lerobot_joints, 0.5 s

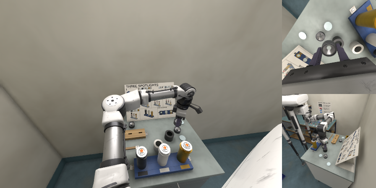R joints 11 102 86 96 -102 -92 34, 504 -455 1031, 1 -1 -100, -62 78 -1, 47. Torso joints 671. Base. Camera 249 -44 1486, 75 -42 -51, -49 -87 0
{"j1.pos": 10.8, "j2.pos": 102.1, "j3.pos": 85.9, "j4.pos": 96.2, "j5.pos": -102.0, "j6.pos": -92.3, "j7.pos": 34.0, "grip.pos": 42, "t1.pos": 671.2, "forward.pos": 0.0, "left.pos": 0.0, "turn_left.pos": 0.0}

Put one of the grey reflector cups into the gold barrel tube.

{"j1.pos": 6.5, "j2.pos": 107.5, "j3.pos": 76.8, "j4.pos": 112.9, "j5.pos": -111.2, "j6.pos": -94.6, "j7.pos": 19.3, "grip.pos": 33, "t1.pos": 670.4, "forward.pos": 0.0, "left.pos": 0.0, "turn_left.pos": 0.0}
